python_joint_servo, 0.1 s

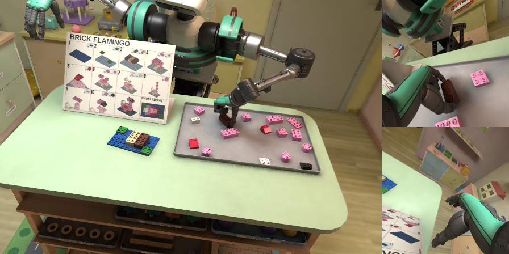R joints 18 114 30 103 108 -78 24, 497 -360 1106, 0 0 -100, 100 0 0, 96, tips 15 -12 123, 21 106 124, 4 106 125, -13 107 122, -28 104 102. L joints 101 79 -85 113 125 -96 -98, 377 276 826, 0 0 -100, 71 71 0, 39, tips 15 -7 125, 15 -79 125, 6 -43 70, -10 -40 62, -21 -39 56. Torso joints 123. Base. Camera 1286 357 1499, -75 -18 -63, -29 95 7
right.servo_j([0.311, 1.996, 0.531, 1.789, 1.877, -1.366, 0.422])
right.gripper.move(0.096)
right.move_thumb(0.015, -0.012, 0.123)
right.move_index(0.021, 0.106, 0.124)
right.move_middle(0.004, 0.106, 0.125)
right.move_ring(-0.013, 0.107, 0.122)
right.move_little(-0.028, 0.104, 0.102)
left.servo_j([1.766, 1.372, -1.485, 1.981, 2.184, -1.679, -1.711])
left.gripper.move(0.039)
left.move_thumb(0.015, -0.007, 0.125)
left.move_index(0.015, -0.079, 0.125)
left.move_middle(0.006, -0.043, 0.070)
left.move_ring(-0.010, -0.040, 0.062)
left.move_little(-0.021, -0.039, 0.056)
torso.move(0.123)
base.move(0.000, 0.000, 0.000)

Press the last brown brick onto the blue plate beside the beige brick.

right.servo_j([0.311, 1.994, 0.529, 1.791, 1.875, -1.364, 0.423])
left.servo_j([1.854, 1.370, -1.518, 1.978, 2.225, -1.701, -1.671])
left.gripper.move(0.024)
left.move_thumb(0.017, -0.042, 0.119)
left.move_index(0.019, -0.046, 0.116)
left.move_middle(0.006, -0.043, 0.068)
left.move_ring(-0.010, -0.040, 0.059)
left.move_little(-0.020, -0.040, 0.054)
